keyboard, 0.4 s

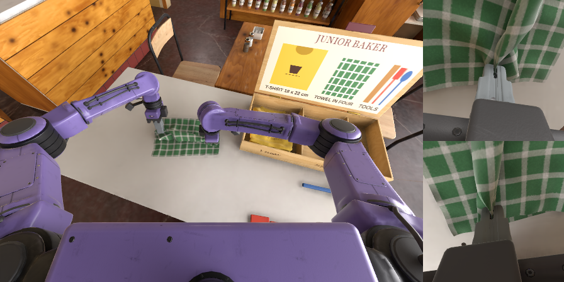R 1 603 355, 0 98 20, 0 -20 98, 2. L -224 604 402, 0 96 -27, 0 -27 -96, 3. Base. Head 0 60. Camera 639, 0 87 50, 100 0 0

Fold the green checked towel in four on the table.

R> f3 w2 x1 L> f3 w4 i1 z2
